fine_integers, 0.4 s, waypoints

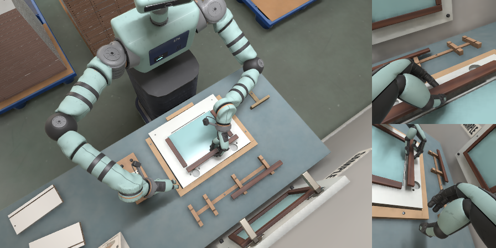R 568 -301 110, -7 5 -100, 58 82 0, 31, tips 13 18 104, 20 61 106, 5 61 106. L 557 -60 48, 1 -54 -84, -100 -1 0, 7, tips 13 -26 104, 13 -54 105, 5 -38 53. Base. Camera 681 -288 1027, -29 19 -94, 55 83 0
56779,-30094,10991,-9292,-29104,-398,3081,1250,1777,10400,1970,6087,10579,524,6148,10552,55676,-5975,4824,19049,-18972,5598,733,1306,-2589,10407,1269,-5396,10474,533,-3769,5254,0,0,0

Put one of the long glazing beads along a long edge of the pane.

56791,-30080,10989,-9222,-29235,-387,3089,1227,1747,10403,1965,6080,10581,519,6119,10470,55116,-6342,4373,18836,-19031,5582,0,1394,-3838,10043,1498,-4249,10125,530,-3721,5322,-8,-18,-2
